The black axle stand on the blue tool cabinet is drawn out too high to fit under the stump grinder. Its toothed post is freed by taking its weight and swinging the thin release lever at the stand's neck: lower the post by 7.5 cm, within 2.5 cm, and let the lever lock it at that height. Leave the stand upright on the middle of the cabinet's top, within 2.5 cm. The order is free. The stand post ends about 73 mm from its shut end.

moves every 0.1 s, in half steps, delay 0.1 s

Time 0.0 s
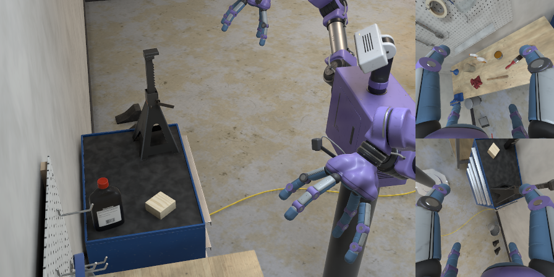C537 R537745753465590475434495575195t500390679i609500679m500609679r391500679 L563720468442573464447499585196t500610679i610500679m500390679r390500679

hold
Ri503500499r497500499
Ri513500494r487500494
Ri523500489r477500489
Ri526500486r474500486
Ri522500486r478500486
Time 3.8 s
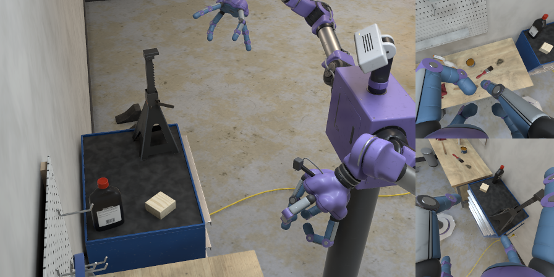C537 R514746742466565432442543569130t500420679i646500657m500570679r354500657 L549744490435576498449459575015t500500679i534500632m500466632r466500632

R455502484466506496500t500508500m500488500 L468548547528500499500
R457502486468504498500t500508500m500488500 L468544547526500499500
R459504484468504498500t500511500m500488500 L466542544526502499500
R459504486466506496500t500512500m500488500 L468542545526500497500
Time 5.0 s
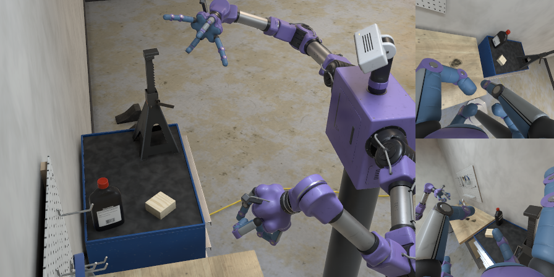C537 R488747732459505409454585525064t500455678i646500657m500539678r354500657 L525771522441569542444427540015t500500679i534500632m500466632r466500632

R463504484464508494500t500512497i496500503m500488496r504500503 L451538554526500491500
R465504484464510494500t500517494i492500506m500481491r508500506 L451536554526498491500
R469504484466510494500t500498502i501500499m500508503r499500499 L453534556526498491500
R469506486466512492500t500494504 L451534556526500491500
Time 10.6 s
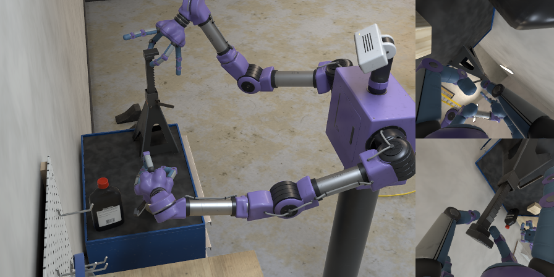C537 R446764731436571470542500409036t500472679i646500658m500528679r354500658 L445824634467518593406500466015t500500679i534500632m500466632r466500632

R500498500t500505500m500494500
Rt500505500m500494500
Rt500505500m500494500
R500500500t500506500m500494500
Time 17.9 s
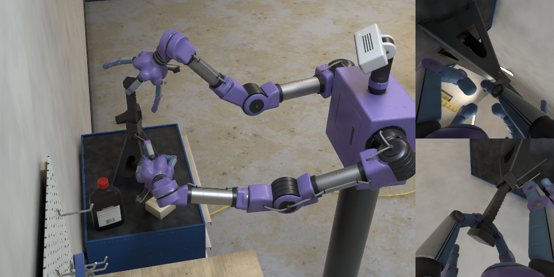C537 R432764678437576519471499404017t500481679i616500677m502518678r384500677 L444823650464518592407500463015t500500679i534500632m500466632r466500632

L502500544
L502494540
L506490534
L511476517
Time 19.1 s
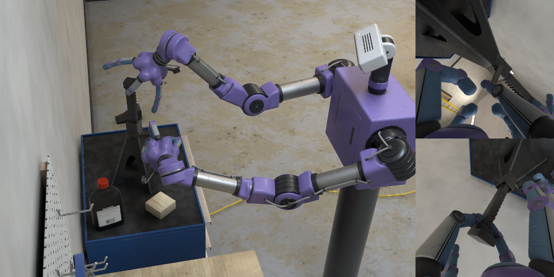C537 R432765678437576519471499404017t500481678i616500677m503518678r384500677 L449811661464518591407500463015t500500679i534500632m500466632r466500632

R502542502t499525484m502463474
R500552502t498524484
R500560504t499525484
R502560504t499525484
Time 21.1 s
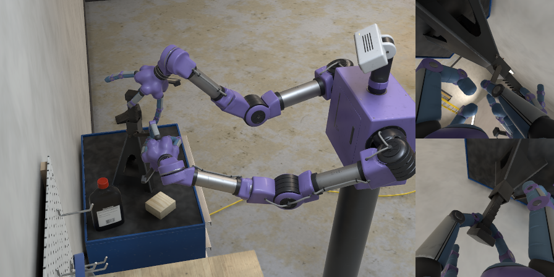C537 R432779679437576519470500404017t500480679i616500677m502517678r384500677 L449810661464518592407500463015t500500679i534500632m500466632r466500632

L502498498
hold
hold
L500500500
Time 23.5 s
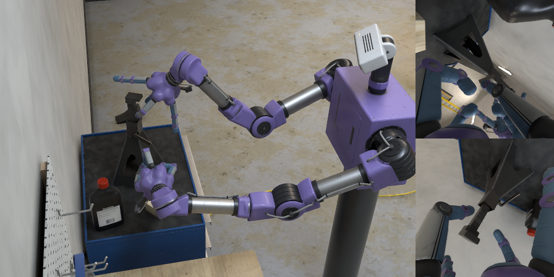C537 R445783674438576518472500404070t500455679i645500658m500545679r355500659 L445820633464518592407500463015t500500679i534500632m500466632r466500632

R559474491500486498500r498500498 L500500498
R550476492500486498500
R538482494500490498500
R526486495500494498500
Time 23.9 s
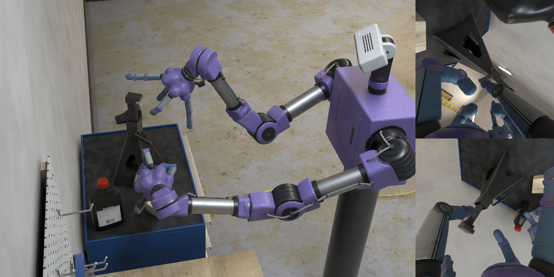C537 R458777672436576512482500402069t500455679i645500658m500545679r356500659 L445819632464518592407500463015t500500679i534500632m500466632r466500632

R516494497500496498500
hold
hold
hold
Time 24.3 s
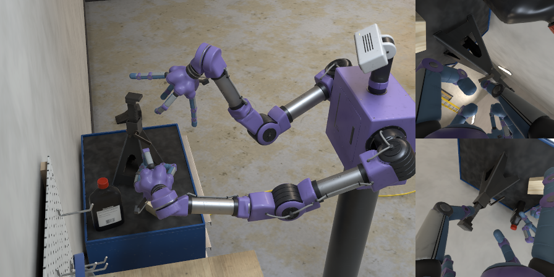C537 R460777672436576510484500401069t500455679i645500658m500545679r356500659 L445819632464518592407500463015t500500679i534500632m500466632r466500632

hold
hold
R498502500 L500502500
R498504500 L498502500
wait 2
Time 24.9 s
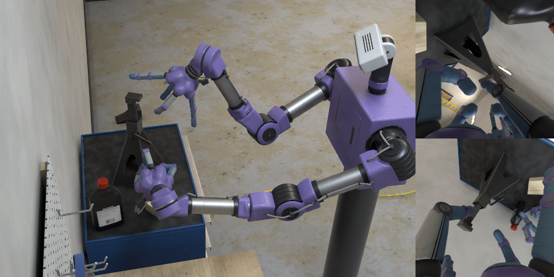C537 R460777672436577510483500401069t500455679i645500658m500545679r356500659 L445820632464518592407500463015t500500679i534500632m500466632r466500632

hold
hold
hold
hold
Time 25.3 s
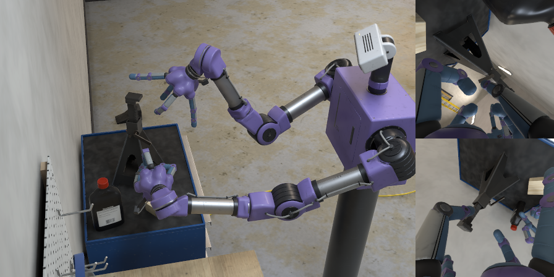C537 R460777672436577510483500401069t500455679i645500658m500545679r356500659 L445820632464518592407500463015t500500679i534500632m500466632r466500632

hold
hold
hold
hold
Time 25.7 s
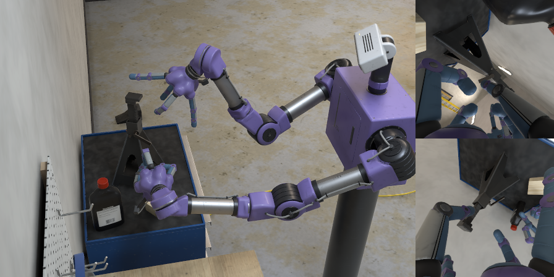C537 R460777672436577510483500401069t500455679i645500658m500545679r356500659 L445820632464518592407500463015t500500679i534500632m500466632r466500632

done
